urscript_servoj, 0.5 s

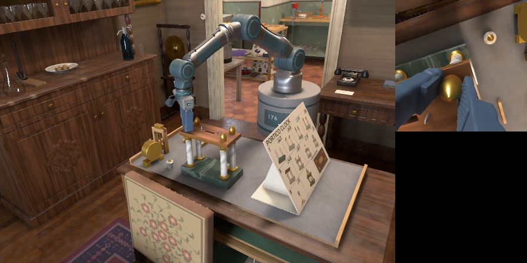R joints 15 54 59 0 67 -159, 723 -184 236, 0 0 -100, -58 -81 0, 24. Torso joints 299. Base. Camera 1615 543 796, -71 -54 -45, -58 82 -6
servoj([0.2588, 0.9362, 1.0265, 0.0006, 1.1730, -2.7799])
rq_move(188)
set_torso([0.299])
set_base([0.000, 0.000, 0.0000])

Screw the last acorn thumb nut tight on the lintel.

servoj([0.2427, 0.9148, 1.0680, -0.0026, 1.1558, -1.6845])
rq_move(218)
set_base([0.000, 0.000, -0.0002])
